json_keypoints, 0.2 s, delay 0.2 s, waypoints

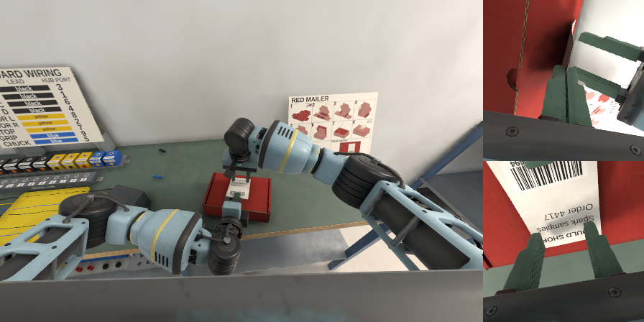R 501 -7 102, 7 -1 -100, 16 99 1, 42. L 421 6 101, 93 -14 -34, 34 -4 94, 0. Base. Head -1 45. Camera 103 -1 589, 71 -2 -71, -2 -100 0
{"right": {"points": [492.4, -6.8, 221.9, 495.9, -37.9, 102.0, 505.9, 22.9, 102.4]}, "left": {"points": [309.4, 23.1, 141.5, 424.3, 5.3, 110.3, 417.5, 6.2, 91.3]}, "base": [0.0, 0.0, 0.000], "head": [-0.022, 0.784]}

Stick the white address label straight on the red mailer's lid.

{"right": {"points": [491.8, -8.1, 204.7, 495.7, -38.8, 84.7, 506.2, 21.9, 85.3]}, "left": {"points": [309.2, 23.0, 141.5, 424.1, 5.1, 110.4, 417.4, 6.0, 91.5]}, "base": [0.1, 0.2, 0.000], "head": [-0.024, 0.784]}
